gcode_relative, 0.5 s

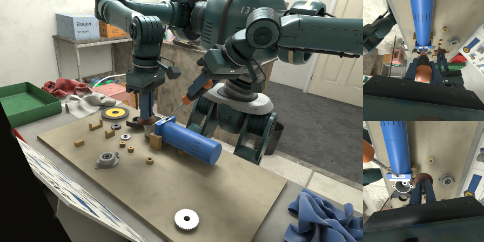R 463 -17 141, -1 0 -100, 97 24 -1, 11. L 385 87 219, 1 -62 -78, 97 -19 16, 29. Base. Camera 875 405 438, -71 -52 -47, -62 78 7

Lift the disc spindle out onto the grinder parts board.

T1 G91 G1 X15.9 Y8.5 Z-36.9 A0.4 B-0.2 C-12.4 S0.0
T2 G91 G1 X0.0 Y0.0 Z0.0 A0.0 B0.0 C0.0 S0.0
